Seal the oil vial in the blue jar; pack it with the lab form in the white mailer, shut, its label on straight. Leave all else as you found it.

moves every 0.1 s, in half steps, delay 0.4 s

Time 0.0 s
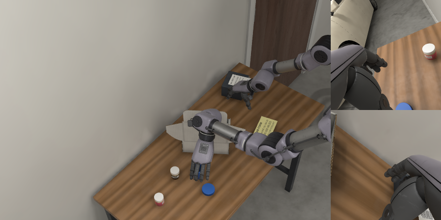C550 R556901597500600501426500567096t515488623i526605624m505606625r484606622l460602603e629795562 L503887498498600501535499594096t515512623i526395624m505394625r484394622l460398603e568815464

hold
Lm500502500
Lm500519499r501511501l500502501
Lm500544485r504542494l505524507
Lm500555462r505563467l511553495
Li500501500m500541456r503550447l512560467
Lm500517469r501522457l507538454
Lm500504487r500504479l501510466
Li500499500m500501494r500501493l499498485
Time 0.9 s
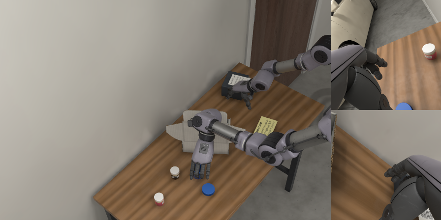C550 R556901597500600500426500567096t515488623i526605624m505606625r484606622l460602603e629795562 L503887498498600501535499594080t515512623i526395624m505439609r488438613l466426610e568815464

Li500501501m500500496r500500495l500499494
R488486505 L489490507503500505500t500497501i499508501m500500497l500500496
R470466509501502498500 L471474518507498511500t500493501i499512501
R448438517501504498500 L450454526514498521500t500490501i499512500
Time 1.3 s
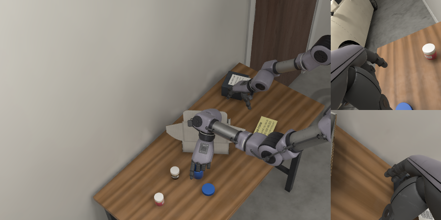C550 R556901597500600500426500567096t515488623i526605624m505606625r484606622l460602603e629795562 L503887498498600501535499594072t515512623i526395624m505456577r489461569l473462563e568815464

R439420520499504497500 L437440526521498532500t500489501i500504500
R440404525499504496500 L438434516525500540500t500495500i500504500
R440396523500504494500 L440424504527504547500t500495500
R443390521500504494500 L447418487526508550500t500496500
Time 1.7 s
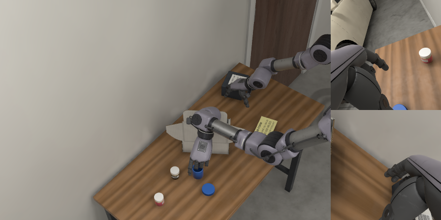C550 R551895598501600501427500568096t515488623i526605624m505606625r484606622l460602603e627793562 L497882501490599506534497594058t515505624i525407626m505456575r489460566l473462559e567814464

R450392518497504495500 L458414474523510554500t500496500i500504500
R455390517499502496500 L467412464521512553500t500490500i499511500m500500497r500499498l500500498
R455388515499502496500 L474406456517516552500t500499500i500501500m500500499r500499500l500501500
R465402512 L482414457511518545500i501496500m500500501r500500501l500500501
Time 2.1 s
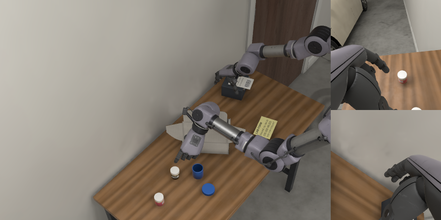C550 R538875603504600500429503570096t515488623i526605624m505606625r484606622l460602603e620782564 L484866503461589524538491592049t515498625i524411626m505456575r489460566l473462559e570818455

R474418510501502498500 L489428461507516538500l500500501
R483444507 L493454475504510527500m500500501
R491476501500502500500 L495480488
hold
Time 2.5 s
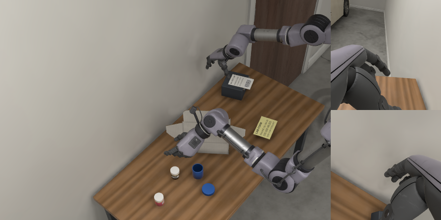C550 R530853606507600499430505571096t515488623i526605624m505606625r484606622l460602603e615770565 L478847496437567539550496587044t515494625i524414626m505456573r489459566l473463559e575823438

hold
R500500500
hold
hold
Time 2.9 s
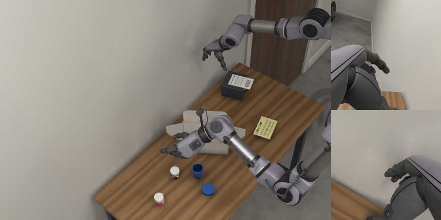C550 R528845607507600499431505572096t515488623i526605624m505606625r484606622l460602603e614766565 L477841493432559543554500584047t515495625i524411626m505456575r489460566l473462559e576823431

R500506500e500504500 L500506500e501506498
R500516500e500514500 L500516500e501516498
R500528500e500528500 L502528501e501528498
R500538500e500538500 L502538501e501538498
R500546500e503552499 L500546500e501544498
R500554500e508578494 L500554500e503546499
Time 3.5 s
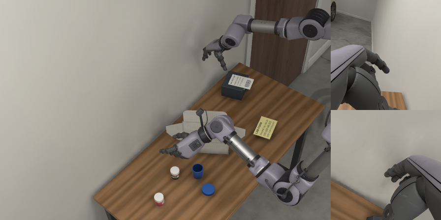C550 R528846607507600499431505572096t515488623i526605624m505606625r484606622l460602603e614767565 L476841493432559543554501584047t515496625i524411626m505456575r489460566l473462559e576824431

R500556500e509584492 L500556500e502546501
R500554500e505566497 L501552498e501546498
R499548502e500550500 L500548500e501546498
R497546501e500546500 L499546502e500546500
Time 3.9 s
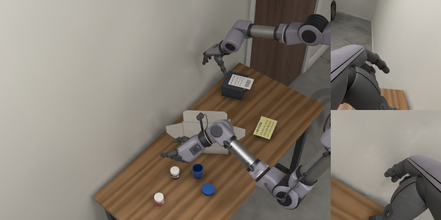C550 R528854607507600500431505572096t515488623i526605624m505606625r484606622l460602603e615778565 L477850493432559543554500584047t515496625i524411626m505456575r489460566l473462559e576833431

R500546500e500546500 L500546500e500546500
R498546499e500546500 L500546500e499546497
R500548500e500546500 L500546500e499546497
R500548500e500548500 L500548500e500546500
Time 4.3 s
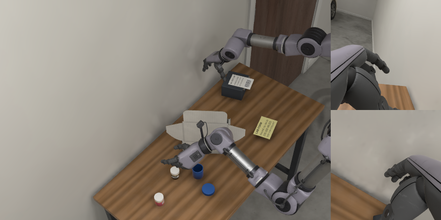C550 R528865607507600500431505572096t515488623i526605624m505606625r484606622l460602603e615790564 L477861493432559543554501584047t515496625i524411626m505456575r489460566l473462559e576843431

R500546500e500546500 L500546500e500544500
R500546500e500546500 L500546500e500546500
R500546500e500544500 L500544500e500544500
R499546502e500548500 L500546500e500544500
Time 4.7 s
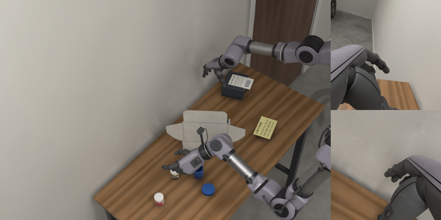C550 R528875607507600499431505572096t515488623i526605624m505606625r484606622l460602603e615800564 L477870493432559543554500584047t515496625i524411626m505456575r489460566l473462559e576852431

R499548502e500548500 L500546500e500546500
R500548500e500548500 L500548500e500546500
R498546499e500546500 L500546500e500544500
R498544499e500542500 L500546500e500546500
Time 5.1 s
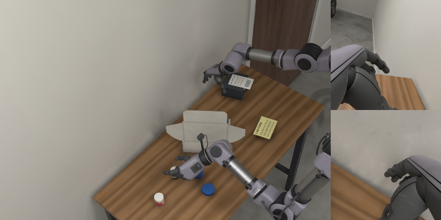C550 R528884607507600500431505572096t515488623i526605624m505606625r484606622l460602603e615810564 L477880493432559543554501584047t515496625i524411626m505456575r489460566l473462559e576862431

R500544500e497534503 L500542500e499546497
R500536500e492512506 L500536500e497544497
R500526500e492502506 L500526500e497534497
R497512501e495502503 L500516500e498520499
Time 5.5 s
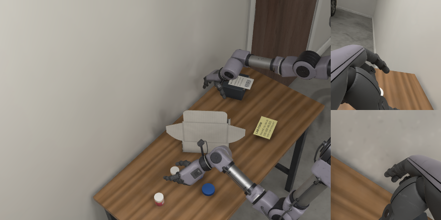C550 R528894607507600500431505572096t515488623i526605624m505606625r484606622l460602603e615819564 L477889493432559543554501584047t515496625i524411626m505456575r489460566l473462559e576872431

hold
hold
hold
hold
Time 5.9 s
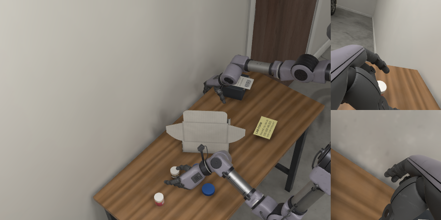C550 R528901607507600499431505572096t515488623i526605624m505606625r484606622l460602603e614821565 L477896493432559543554500584047t515496625i524411626m505456575r489460566l473462559e576879431

hold
R503532509506500508500 L520518530507498490500
R505560516509498518500 L540534559514498483500
R499574508514490523500 L554550568516508488500
R487562496515484526500 L551554552515518500500
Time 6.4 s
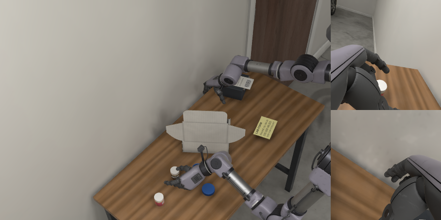C550 R528901607507600500431505572096t515488623i526605624m505606625r484606622l460602603e614821565 L477896493432559543554501584047t515496625i524411626m505456575r489460566l473462559e576879431

R483542486511486518500 L532538525509516505500
Re509526490
Re501500498
Re500494500
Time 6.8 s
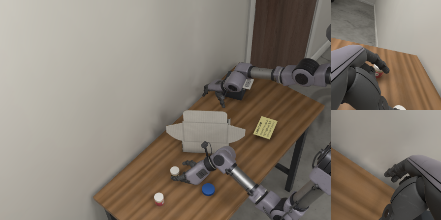C550 R526913609493599508427490568096t515488623i526605624m505606625r484606622l460602603e618831565 L486905505438559552557489581047t515496625i524411626m505456575r489460566l473462559e583882437

Re503500499 L500500500500502500500
Re501498498
Re501498498
Re501498498
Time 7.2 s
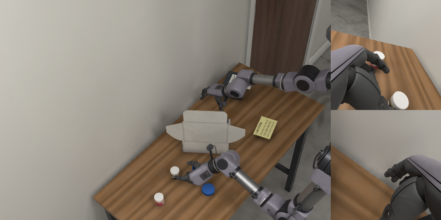C550 R525914609489599510426485566096t515488623i526605624m505606625r484606622l460602603e619835564 L487906506439557555560488579047t515496625i524411626m505456575r489460566l473462559e585883437

L496508505t500498500i500503500
L488522511t500496500i500505500
L479534520
L472544527t500497500i500503500
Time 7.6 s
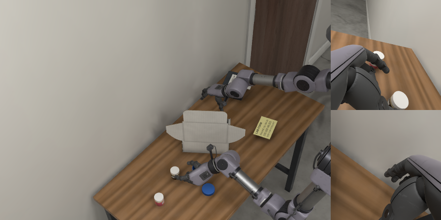C550 R525915608489599510426485566096t515488623i526605624m505606625r484606622l460602603e619835564 L487906506439557555561488579047t515496625i524411626m505456575r489460566l473462559e585883436

L472546529i500503500
L474540523t500491499i499511499m500500498r500500498l500500498
L479530519t500499500i500501500m500500499r500500499l500500501
L485520514i500497500l500500501
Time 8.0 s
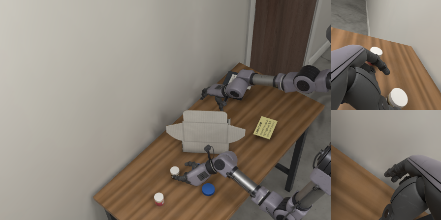C550 R525915608489599510426486566096t515488623i526605624m505606625r484606622l460602603e619835564 L483913510439557555561488579041t515492625i524416626m505456575r489460566l473462559e583882441

L491512510m500500501r500500501l500500501
hold
hold
hold
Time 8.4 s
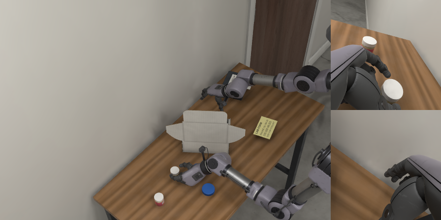C550 R525915608489599510426486566096t515488623i526605624m505606625r484606622l460602603e619835564 L479919514439557555561488579036t515489624i524419626m505456573r489460565l473462560e580880448

Lt500496500i500504500
Lt500493500i499507500
Lt500490500i499510500
Lt500490500i499511500
Lt500491500i500505500
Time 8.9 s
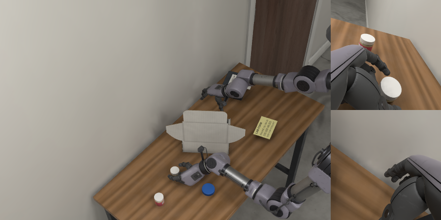C550 R525915608489599510426486566096t515488623i526605624m505606625r484606622l460602603e619835564 L478920514439557555561488579038t515490625i524418626m505456574r489460566l473462560e579880448

Lt500498500i500505500
Li500504499
Lt500496498i499509498m500500497r500500498l500500498
L500502500t501490498i499511497r500500497
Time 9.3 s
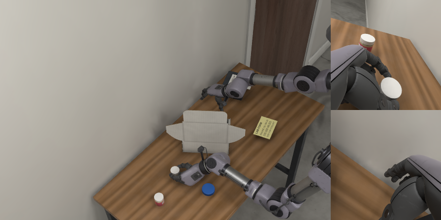C550 R525915608489599510426486566096t515488623i526605624m505606625r484606622l460602603e619835564 L478920514439557555561488579022t515480625i523428626m505456574r489460566l473462560e579880448

Lt501489498m500500497l500500497
Lt501488498i499511498m500500497r500500497
Lt501488498m500500497r500500497l500500498
Lm500500497l500500498
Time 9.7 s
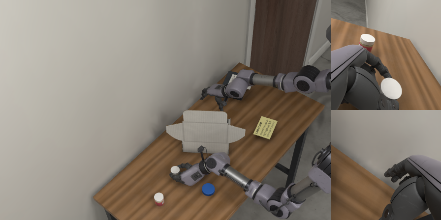C550 R525915608489599510426486566096t515488623i526605624m505606625r484606622l460602603e619835564 L478920514439557555561488579022t515480624i522430625m505456572r489460564l473462558e579880448

Lm500500497r500500497l500500498
hold
L500490500m500500497r500499497l500499498
L500472500
L503452499t502488498m500500497r500499498l500499498
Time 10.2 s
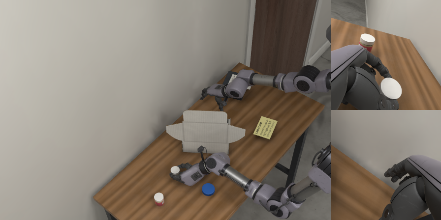C550 R525915608489599510426486566096t515488623i526605624m505606625r484606622l460602603e619835564 L478920514439557555561488579022t515480624i522431626m505456567r489460560l473462555e579880448

L506436496
L523436488501502503500
L543442478503506505500t503488498i499511497m500499499r500499499l500499499
L570454466503508505500
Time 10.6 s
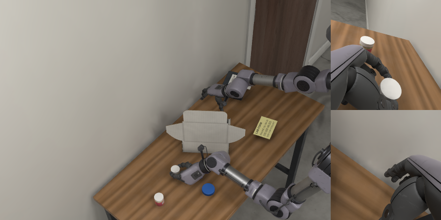C550 R525915608489599510426486566096t515488623i526605624m505606625r484606622l460602603e619835564 L479915514439557555561488579021t514480624i522431626m505456564r488459557l473461553e579880447

L589464457503510505500
L603472453501514503500
L609478455500514500500
L601484459499514497500
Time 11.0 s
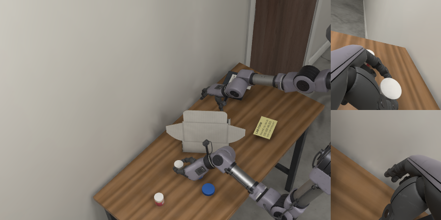C550 R525915608489599509426486566096t515488623i526605624m505606625r484606622l460602603e619835564 L487903510440555558563489577022t514480624i522431626m505455563r488458556l472460551e585882439

L586488467497512495500
L557494479497510495500
L526496492
hold
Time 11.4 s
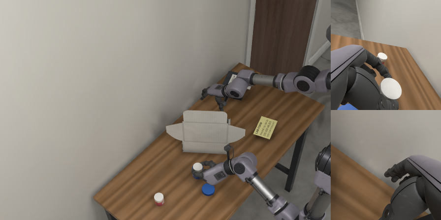C550 R525915608489599509426486566096t515488623i526605624m505606625r484606622l460602603e619835564 L508898501445555563570489570022t515480624i522431626m505455562r488458556l472460551e599884422

L499500502
hold
L493502508
L480504523
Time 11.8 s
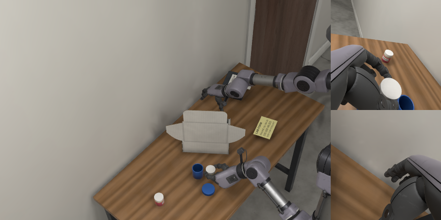C550 R525915608489599509426486566096t515488623i526605624m505606625r484606622l460602603e619835564 L516897498449557565573488568022t515480624i522431626m505455562r488458556l472460551e604884417

L466506541
L458508554
L454510557
L458512552
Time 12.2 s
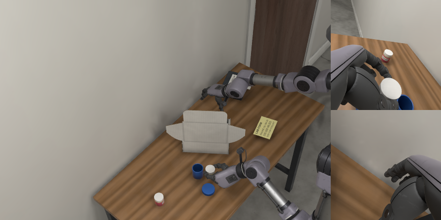C550 R525915608489599509426486566096t515488623i526605624m505606625r484606622l460602603e619835563 L515897500449557565573488567022t515480624i522431626m505455562r488458556l472460551e603884419

L469514538
L482516524
L493518510
L497522501
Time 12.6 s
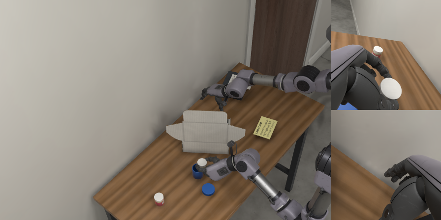C550 R525915608489599510426485566096t515488623i526605624m505606625r484606622l460602603e619835563 L506899511449557565573488567022t515480624i522431626m505455562r488458556l472460551e598885432

L498528499
R500500500 L501532498
L501534498
L501536498
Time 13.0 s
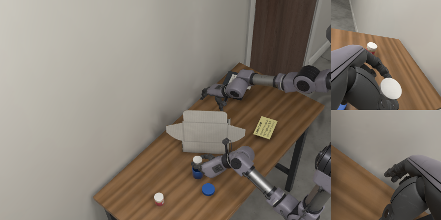C550 R525915608489599510426486566096t515488623i526605624m505606625r484606622l460602603e619835563 L503903514449557565573488568022t515480624i522431626m505455562r488458556l472460551e597885436

L500536500
L502530501
L502520501
hold
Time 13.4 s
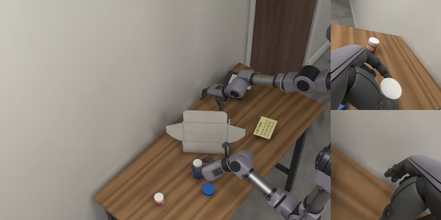C550 R525915608489599510426486566096t515488623i526605624m505606625r484606622l460602603e619835564 L503910514449557565573488567022t515480624i522431626m505455562r488458556l472460551e598885436

hold
hold
hold
Lt502491499i499508498
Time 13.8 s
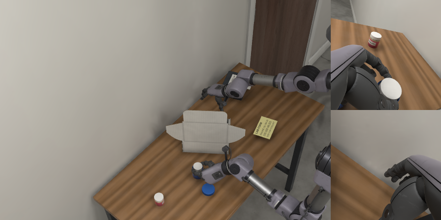C550 R525915608489599510426486566096t515488623i526605624m505606625r484606622l460602603e619835564 L503915514449557565573488568022t515480624i522431626m505455562r488458556l472460551e599886436

L500498500t501497500i500503500
L500496500t500501500i500499500
hold
L501496498t500501500
L501494498t500501500i500499500
L504482493t500503500i500497500
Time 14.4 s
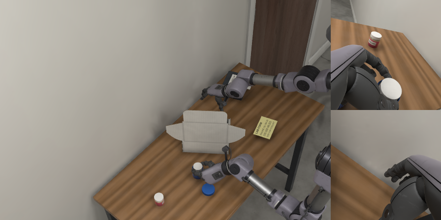C550 R525915608489599510426486566096t515488623i526605624m505606625r484606622l460602603e619835564 L503914514449557565573488568023t515481624i523430626m505455562r488458556l472460551e599885436

L507468490t500506500i501492500m500501503r500501503l500501502
L510450482499498502500t500504500m500501506r500501505l500501504
L511438478502496507500t500501500i500496500m500500507r500501505l501502505
L502438475505494518500m500500506r500501506l500501505
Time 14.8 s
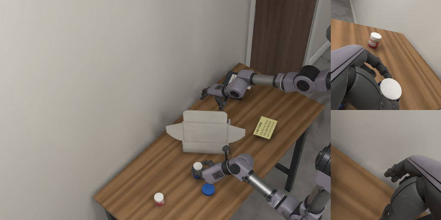C550 R525915608489599510426486566096t515488623i526605624m505606625r484606622l460602603e619835564 L504913514449557565573488567025t515482624i523429626m505455562r488458556l472460551e599885436

L491448476507490532500m500500506r500501505l500501504
L481456481508490547500r500501504
L480458485508494559500
L486458491503506564500l500500501
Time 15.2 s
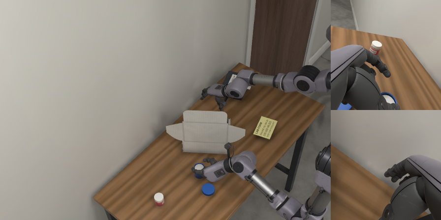C550 R525915608489599509426486566096t515488623i526605624m505606625r484606622l460602603e619835564 L505902510446554564572490569032t514486624i523421626m505456569r488459561l473462556e600886432

L492456498496518564500
L501460504488530557500
L507470511480536550500
L513482517470542541500
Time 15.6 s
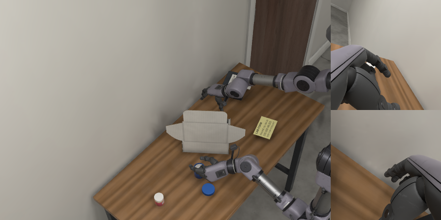C550 R525915608489599510426486566096t515488623i526605624m505606625r484606622l460602603e619835564 L501892506429530564569510572032t515486624i523422626m505456574r489460566l473463559e608886432

L516492522464542533500
L515498524460540527500
L517504526460538525500
L519506527459536523500
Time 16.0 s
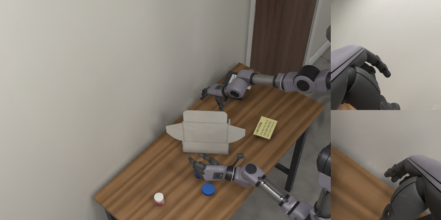C550 R525915608489599509426486566096t515488623i526605624m505606625r484606622l460602603e619835564 L502884508437511577572544553032t515486624i523422626m505456574r489460566l473463560e609886428

L519510525462534521500e466490468
L522510522462536521500e456488461
L523512520464536522500
L527514519462538521500
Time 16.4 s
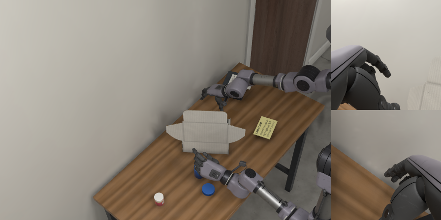C550 R525915608489599509426486566096t515488623i526605624m505606625r484606622l460602603e619835564 L506885514457524587571568516032t515486624i523422626m505456574r489460566l473463560e604885421

L529518520458538520500
L527528513451536516500
L520538502447530508500
L511546491442516496500
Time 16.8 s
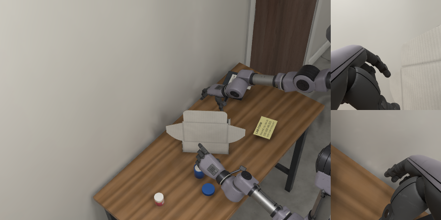C550 R525915608489599509426486566096t515488623i526605624m505606625r484606622l460602603e618834564 L511888518473542587560578480032t515486624i523422626m505456574r489460566l473463560e597883416

L502550480441502487500
L495548469441486481500
L491544457444472478500
L488536452450462480500
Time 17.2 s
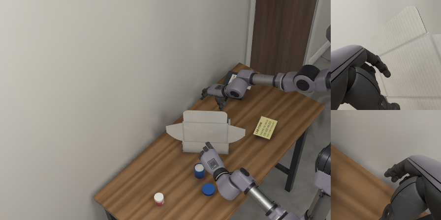C550 R525915608489599510426486566096t515488623i526605624m505606625r484606622l460602603e618835564 L517895519488569572544569442032t515486624i523422626m505456574r489460566l473463560e594883419

L486530447452454480500
L486520447457450482500
L487512448461448483500
L490508453466454487500
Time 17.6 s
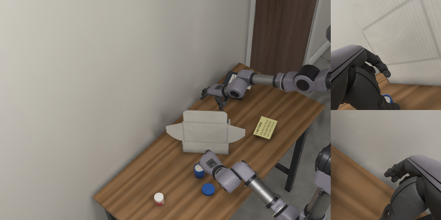C550 R525915608489599510426486566096t515488623i526605624m505606625r484606622l460602603e618835564 L516906511493592538559535427032t515486624i523422626m505456574r489460566l473463560e597885428

L491506462473462491500
L496504480485478495500
hold
L500500500
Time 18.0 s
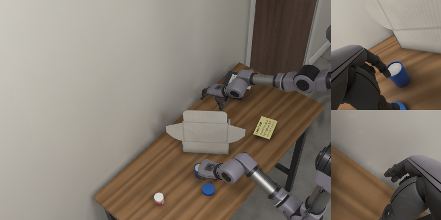C550 R525915608489599510426486566096t515488623i526605624m505606625r484606622l460602603e618835564 L514910499498600509584507447032t515486624i523422626m505456574r489460566l473463560e599886439

hold
hold
Lt500503501i500496501m500500505
Lt500511501i501488501m500496522
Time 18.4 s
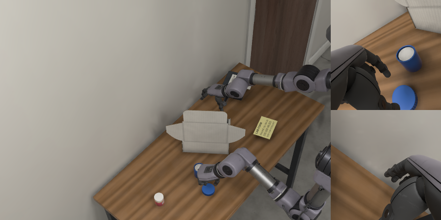C550 R525915608489599510426486566096t515488623i526605624m505606625r484606622l460602603e618835564 L513911495500600500591500458032t515486624i523422626m505456574r489460566l473463560e599886442

Lt500520500i502479500m500474543
Lt501522498i502479498m500448544
Lm500445527
Lt501508498i501494498m500466507
Lt500503499m500483500
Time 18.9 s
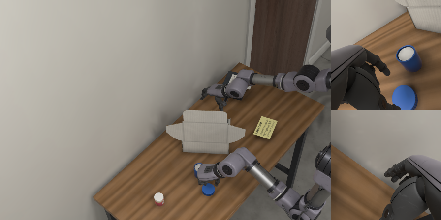C550 R525915608489599510426486566096t515488623i526605624m505606625r484606622l460602603e618835564 L513911495500600500591500458051t514496626i525409627m505452599r489460566l473463560e599886442

hold
L500504500t500499501i500502501m500503500
L500526500t500495501i500505500m500509499
L500550500t500492501i499508500m500511499
